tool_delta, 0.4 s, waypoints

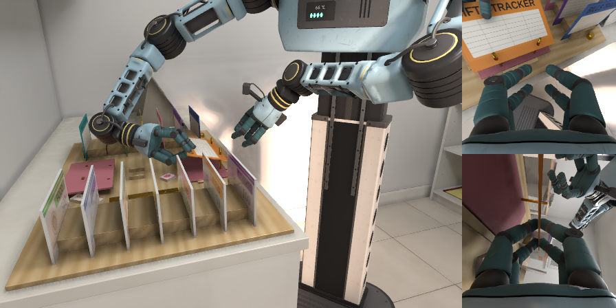R -112 265 757, 96 21 -19, 23 -97 8, 0, tips 19 -5 129, 19 5 131, -19 5 131, -19 -6 131. L 26 254 839, -62 71 32, 20 -25 95, 19, tips 19 18 131, 19 -18 131, -19 -18 131, -19 18 131. Base. Camera 1140, -1 34 94, 100 2 0

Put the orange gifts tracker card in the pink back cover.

R502489504510500495500t500530477i500454450m500455449r500546450 L500500500500500500501t500500500i500500500m500500500r500500499 B500500500
